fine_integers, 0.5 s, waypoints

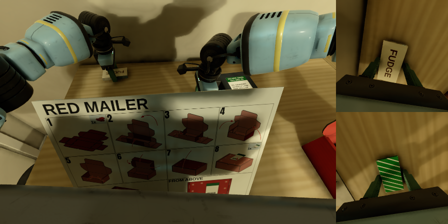R 557 -104 815, 1 5 -100, 99 10 1, 58. L 696 263 817, 8 3 -100, -98 -21 -8, 64. Base. Head 2 56. Camera 204 3 1240, 56 2 -83, 4 -100 0
55740,-10387,81463,-20867,-23090,-637,5830,69624,26305,81697,-23858,19353,-679,6363,0,0,0,391,9711

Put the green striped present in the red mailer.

55736,-10383,81459,-20865,-23090,-629,5530,69554,26289,81636,-23856,19365,-664,5915,-1,-9,0,387,9707
